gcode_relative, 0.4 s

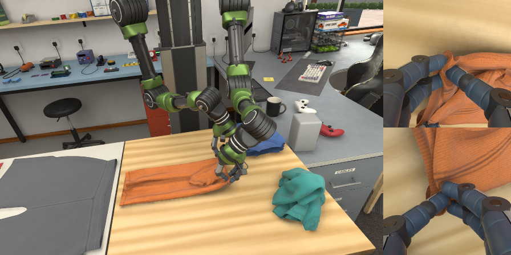R 479 61 53, 9 -13 -99, -29 -95 10, 0, tips 0 -6 145, 12 3 148, -12 6 147. L 602 51 53, -12 -5 -99, 6 -100 4, 0, tips 0 7 145, 12 -8 146, -12 -6 147. Base. Camera 1134 -121 632, -83 9 -55, 15 99 -7

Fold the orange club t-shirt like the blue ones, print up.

T1 G91 G1 X-0.1 Y0.1 Z4.4 A0.3 B-0.1 C0.0 S0.0
T2 G91 G1 X0.8 Y0.1 Z4.9 A-0.3 B-0.2 C0.1 S0.0
